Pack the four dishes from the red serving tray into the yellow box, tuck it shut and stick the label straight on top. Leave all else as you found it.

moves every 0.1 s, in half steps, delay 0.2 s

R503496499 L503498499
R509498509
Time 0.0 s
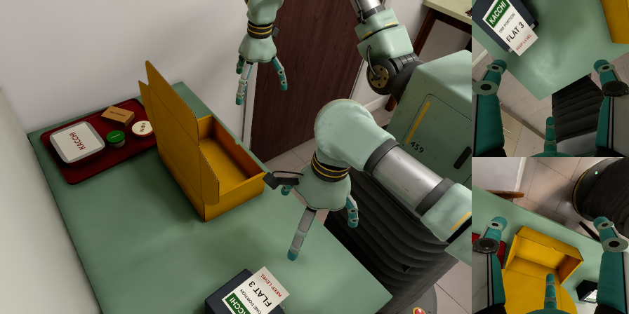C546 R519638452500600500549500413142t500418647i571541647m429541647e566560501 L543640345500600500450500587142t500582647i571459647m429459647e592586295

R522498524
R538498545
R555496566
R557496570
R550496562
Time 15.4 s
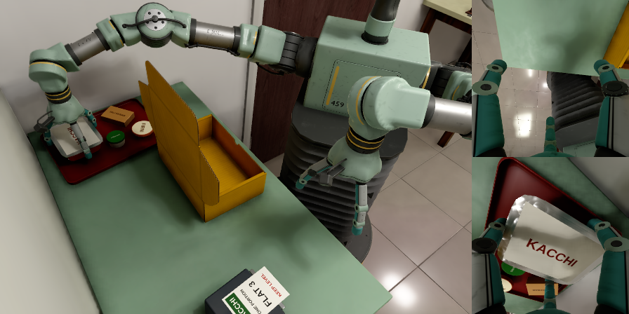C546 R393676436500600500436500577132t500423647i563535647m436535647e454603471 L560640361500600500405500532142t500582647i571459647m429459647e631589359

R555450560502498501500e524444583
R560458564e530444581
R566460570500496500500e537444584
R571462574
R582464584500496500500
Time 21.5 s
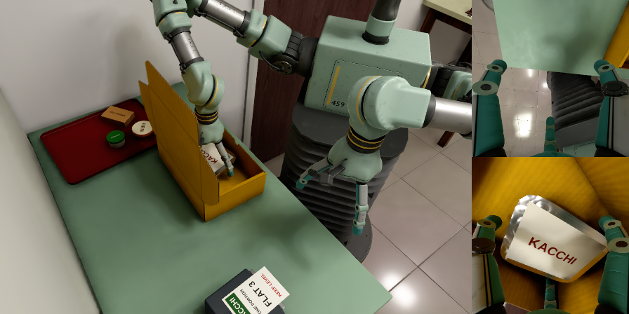C546 R488681425500600500425500566142t500413643i576544643m424544643e464580478 L560640361500600500405500532142t500582647i571459647m429459647e631589359

R504396502
R504414502
R502438501
R502466501
hold
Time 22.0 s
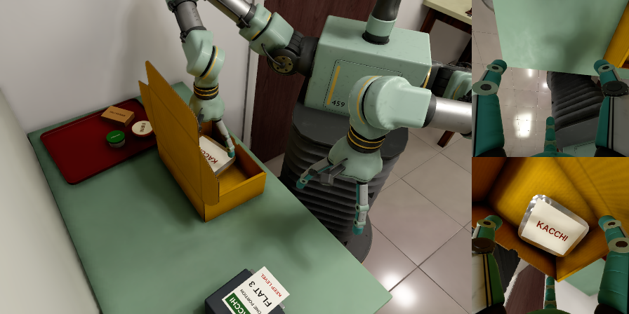C546 R488662425500600500425500566142t500413643i576544643m424544643e470571486 L561640361500600500405500532142t500582647i571459647m429459647e630589359

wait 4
R501498503
hold
hold
R502498501
R502498501
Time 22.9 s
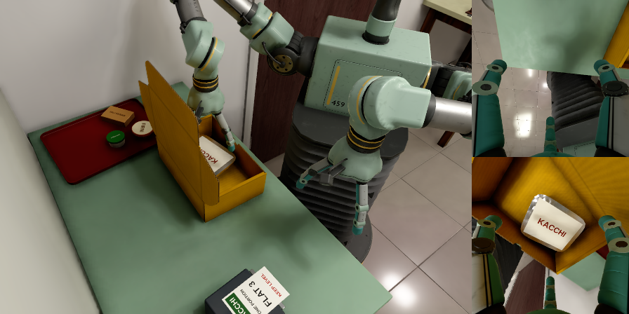C546 R488659425500600500425500566142t500413643i576544643m424544643e471571487 L561640361500600500405500532142t500582647i571459647m429459647e630589359

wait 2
B500502502
B498508514
B495518531
R509494500 B493525544
B493526545
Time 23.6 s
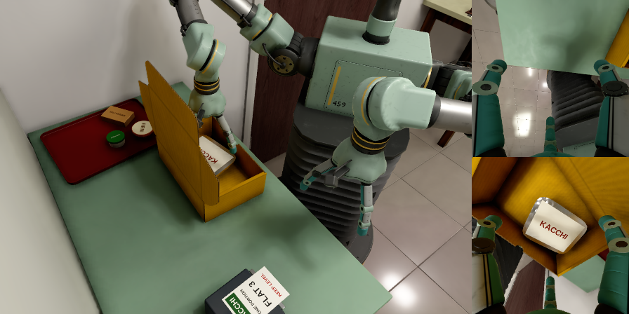C546 R492660420501600500422501563142t500413643i576544643m424544643e474571481 L567641360501600500404501528142t500582647i571459647m429459647e639589360

B495520535
B497510516
hold
hold
hold
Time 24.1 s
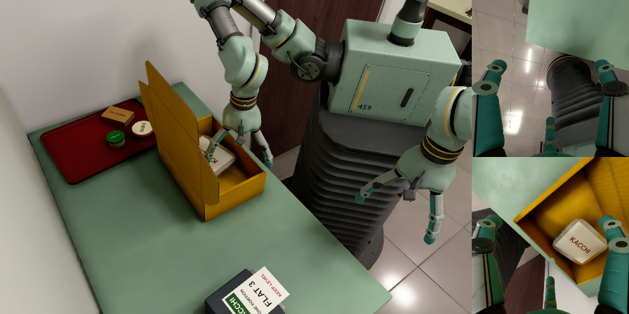C546 R508659410500600500416500555142t500413643i576544643m424544643e482571469 L589640357500600500402500518142t500582647i571459647m429459647e658589365

hold
hold
hold
hold
hold
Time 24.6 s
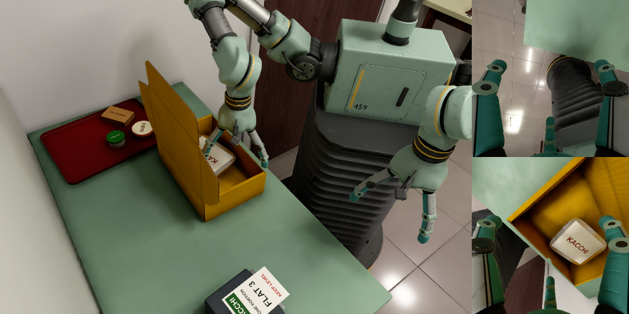C546 R507659410500600500416500555142t500413643i576544643m424544643e482571469 L589640357500600500402500518142t500582647i571459647m429459647e658589364

hold
hold
hold
R492496521500506500500t500503503i498499502m502499502
R480498541500516500500t500511503i491495503m509495503
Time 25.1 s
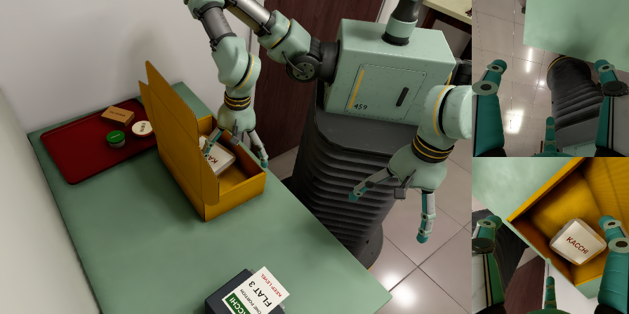C546 R507659410500600500416500555142t500413643i576544643m424544643e482571469 L588640357500600500402500518142t500582647i571459647m429459647e658589364

R461498572497538501500t500512503i491494503m510494503
R450500594497562501500t500510501i491495502m509495502
R446500603497582501500t500503500i489494500m511494500
R447500601497594501500t500501500i489494500m511494500e534504618
R447500592498598499500t500506500i490494500m510494500e544494603
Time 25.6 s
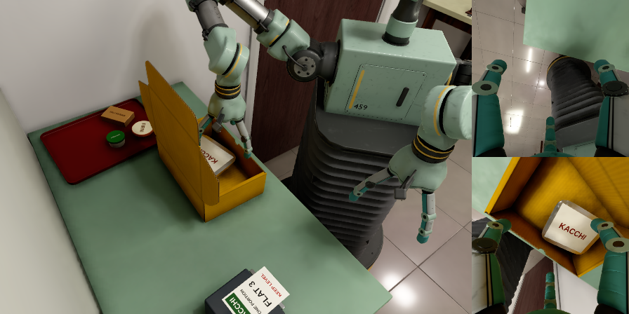C546 R498660424500600498437501578132t500426647i564537647m436537647e481575488 L588640357500600500402500518142t500582647i571459647m429459647e658589364

R448498586496600498500t500509500i489494500m510494500
R447498579496600498500t500509500i489493500m511494500
R446500574496602498500t500508500i489494500m510494500
R445500567496600498500t500508500i495497500m504497500
R443500563497600496500t500509500i496498500m504497500
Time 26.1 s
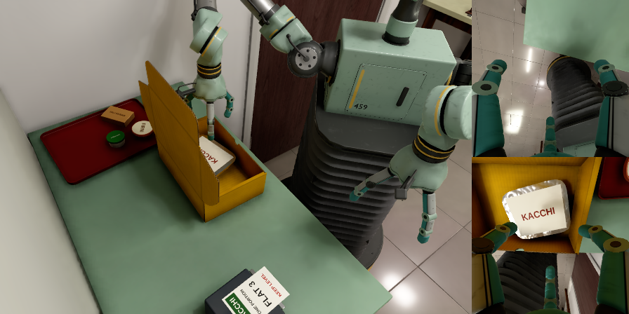C546 R487660441500600495506505600099t500436647i547527646m453527647e491574509 L588640357500600500402500518142t500582647i571459647m429459647e658589364

R440500560495600496500t500509500
R441502558495600496500t500509500m503499500
R440504555495600496500t500502500i493496500m507497500
R438504555495598496500i499499500m501500500
R436506554496598494500t500502500i497498500m503498500
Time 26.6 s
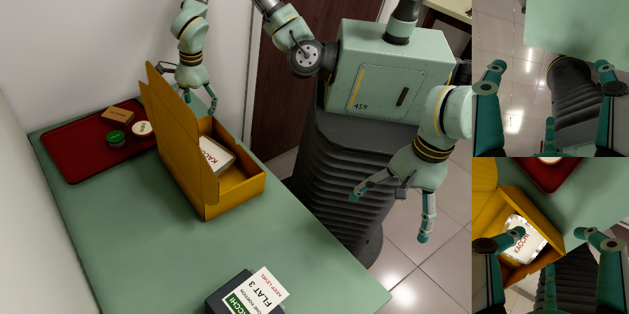C546 R474661454499600493572506569083t500449647i542525646m458524647e498574518 L588640357500600500402500518142t500582647i571459647m429459647e658589364

R436510554496598494500i502501500m498501500
R435514551495600493500i502501500m498501500
R434518550495600493500
R431518547495600491500
R427520540495598491500e476524495
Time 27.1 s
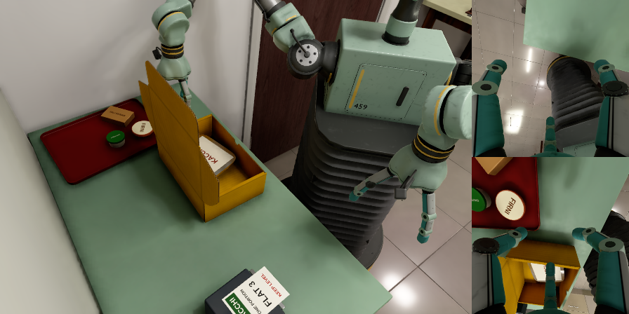C546 R459664464498599490600502503082t500450647i542524646m458524647e500576521 L588640357500600500402500518142t500582647i571459647m429459647e658589364

R425518526494598490500
R423516507494598490500
R427508472494592490500
R434500439495582491500
R452494428496560494500
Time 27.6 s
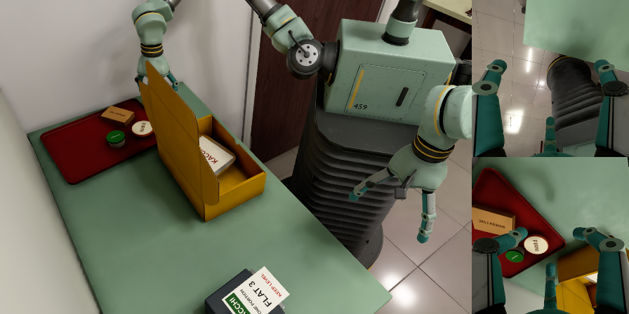C546 R443668468498599487577493436082t500450647i542524646m458524647e493581518 L588640357500600500402500518142t500582647i571459647m429459647e658589364

R470492434497536496500
R486492460498518499500
hold
hold
hold
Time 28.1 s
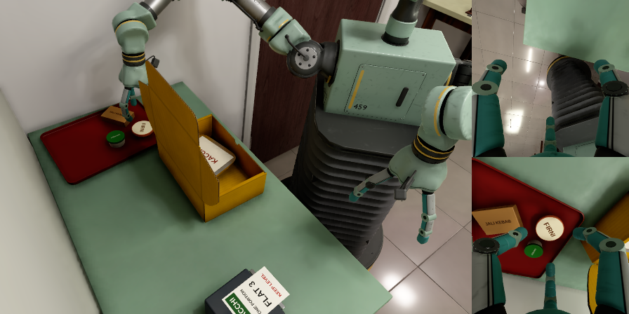C546 R436667456497599486555490417082t500450647i542524646m458525647e486582509 L588640357500600500402500518142t500582647i571459647m429459647e658589364

hold
hold
R503514499
R502530496
R503552495e477532493
R501562494e473536491
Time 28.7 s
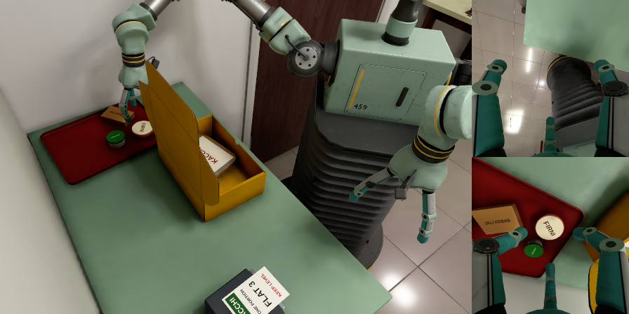C546 R436670456497599486555490417082t500450647i542524646m458525647e485583508 L588640357500600500402500518142t500582647i571459647m429459647e658589364

R502566496e473538491
R501560498
R502550501
R504536500
R504520502
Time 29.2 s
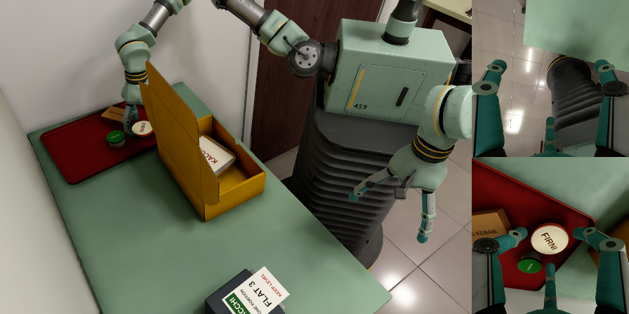C546 R435683455497599486555490417082t500450647i542524646m458525647e480589507 L588640357500600500402500518142t500582647i571459647m429459647e658589364

R504508502
hold
R502498501
hold
hold
Rt500508500i493496500m507496500
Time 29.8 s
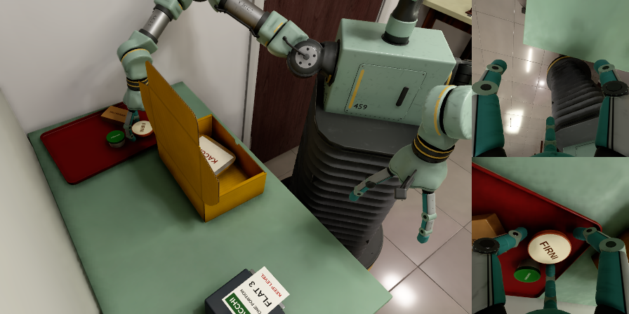C546 R436686454497599486555490417082t500450647i542524646m458525647e479591506 L588640357500600500402500518142t500582647i571459647m429459647e658589364

Rt500512500i490494500m510494500
Rt500512500i490494500m510494500
Rt500508500
Rt500504499i495497499m505497499
Rt500507497i490494497m510494497
Rt500511497i486492496m515491496
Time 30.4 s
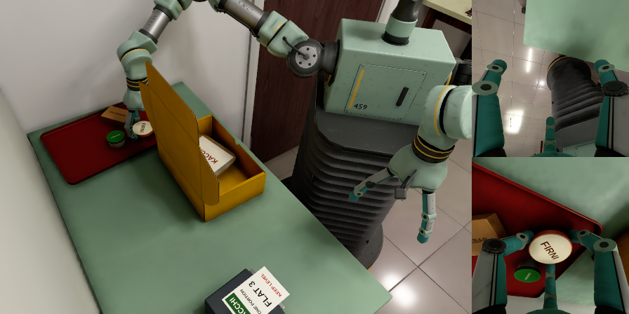C546 R436686454497599486555490417061t500462647i533519647m466520647e479591506 L588640357500600500402500518142t500582647i571459647m429459647e658589364

Rm514492496
R502486501t500510498i488494497m513493496
R502468501
R505444509
R511422519m511492496
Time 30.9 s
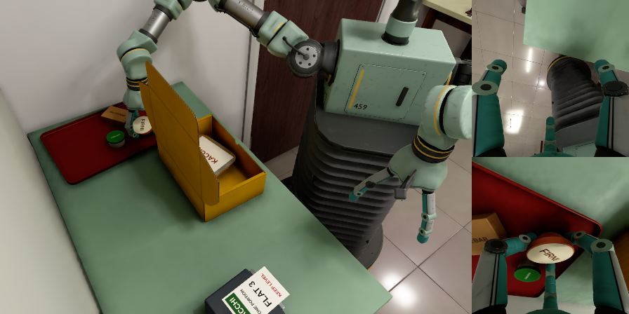C546 R436685454497599486555490417048t500468645i528516645m472517645e480590507 L588640357500600500402500518142t500582647i571459647m429459647e658589364

R530418539500498500500
R560432564500494500500e565452554
R592446562500492500500e577452562
R615454533500490500500e575452552
R621452485500488500500e558452522
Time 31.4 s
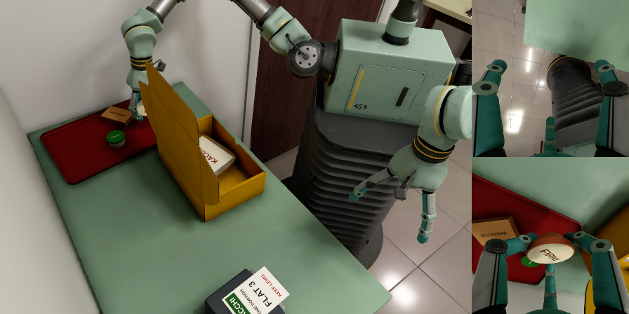C546 R444671463497599486557490419048t500468645i527516645m472516645e491580515 L588640357500600500402500518142t500582647i571459647m429459647e658589364

R612450438501486498500e533454491
R598454407501486498500e506462465
R589460390501488498500e486470447
R583472383500488500500
R581484379498488499500
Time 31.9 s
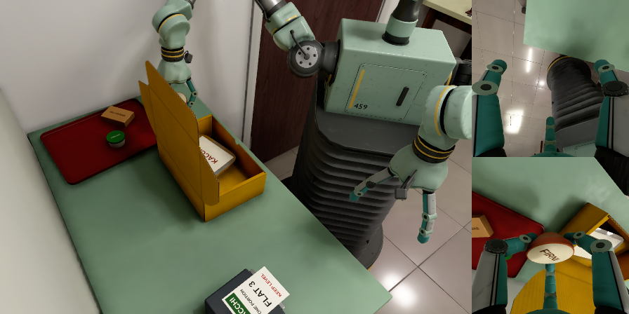C546 R466661451498599487565491424048t500468645i527516645m472516645e498571514 L588640357500600500402500518142t500582647i571459647m429459647e658589364

R580494376498488499500
R577500373498488499500
R572502370498488499500
R566504368498490499500
R557504368498492499500m512493496
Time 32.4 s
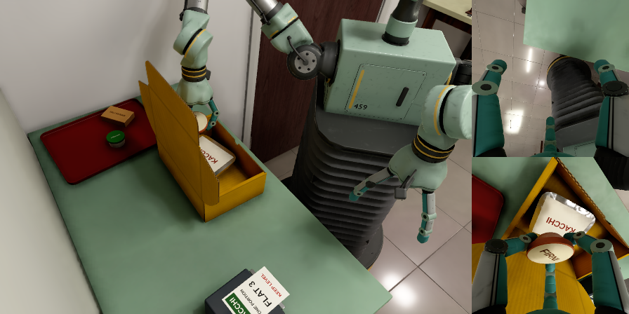C546 R483660425499599487571492430048t500468645i527516645m472516645e489567494 L588640357500600500402500518142t500582647i571459647m429459647e658589364

R547504370496494498500
R535502386496494498500
R524502409
R513500440
hold
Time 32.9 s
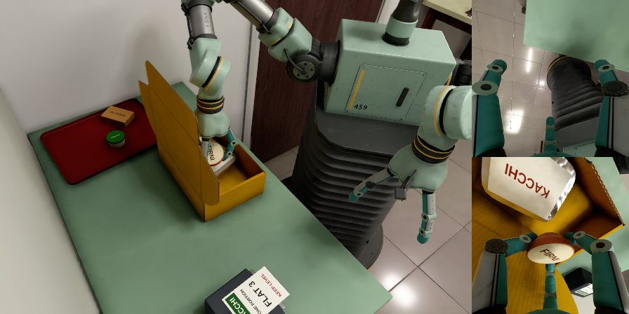C546 R492661399501599487574491434048t500468645i527516645m472516645e484568468 L588640357500600500402500518142t500582647i571459647m429459647e658589365

hold
hold
R502496501
hold
R502498501
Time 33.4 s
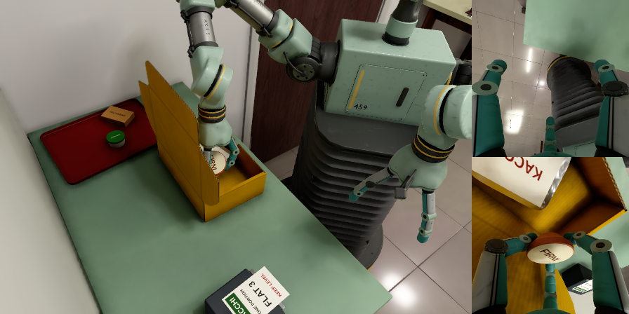C546 R493662395501599486575490434048t500468645i527516645m472516645e484568464 L588640357500600500402500518142t500582647i571459647m429459647e658589365

R502512501
R503530499
R503556499
R503574499
R502584501
R503582504
